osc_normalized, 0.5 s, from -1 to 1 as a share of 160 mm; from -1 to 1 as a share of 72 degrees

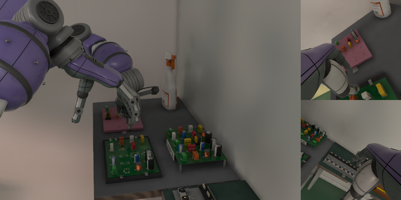R 459 -238 285, 0 0 -100, 100 0 0, 96, tips 15 -12 123, 21 106 124, 4 106 125, -13 107 122. L 535 157 73, -1 4 -100, 11 -99 -4, 17, tips 15 -24 124, 15 -69 125, 6 -43 74, -10 -40 66. Base. Camera 467 -822 546, 14 92 -37, 99 -15 -1

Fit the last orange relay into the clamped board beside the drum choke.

[0.000, 0.000, 0.000, 0.000, 0.000, 0.000, -1.00, 0.000, 0.000, 0.000, 0.000, 0.000, 0.000, 0.000, 0.000, 0.000, 0.000, 0.000, 0.000, -0.138, 0.711, 0.012, -0.014, -0.003, -0.041, 0.63, 0.000, 0.000, 0.000, 0.000, 0.000, 0.000, 0.000, 0.000, 0.000, 0.000, 0.000, 0.000, 0.000, 0.000, 0.000]
